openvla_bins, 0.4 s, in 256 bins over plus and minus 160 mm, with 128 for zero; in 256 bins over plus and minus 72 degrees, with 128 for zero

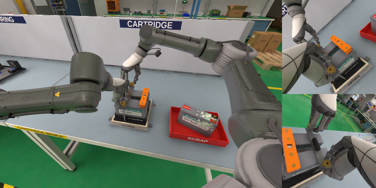R -49 -60 624, 0 77 63, -88 31 -37, 15, tips 16 35 134, 26 68 136, 6 65 134, -11 61 132. L -82 39 504, 0 77 63, -36 59 -72, 16, tips 16 -34 133, 26 -67 135, 6 -65 135, -11 -62 132. Base. Head -24 39. Camera 484, 0 -77 -63

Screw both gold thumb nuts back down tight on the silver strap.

128 131 130 128 128 128 2 128 128 128 128 128 128 128 128 128 128 128 128 128 130 130 128 129 129 2 128 128 128 128 128 128 128 128 128 128 128 128 128 128 128 128 128
